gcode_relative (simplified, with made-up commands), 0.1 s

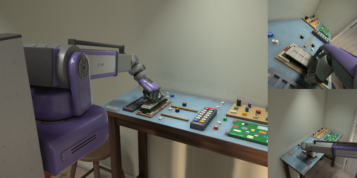R 692 64 31, 6 0 -100, 2 -100 1, 19, tips 16 20 106, 17 77 105, 7 32 70, -8 29 64, -17 31 56. Base. Camera -411 -571 559, 78 53 -34, 55 -83 -3

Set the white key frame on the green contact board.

G91 G1 X-0.4 Y0.8 Z-2.1 A0.0 B0.0 C0.0 S3.6
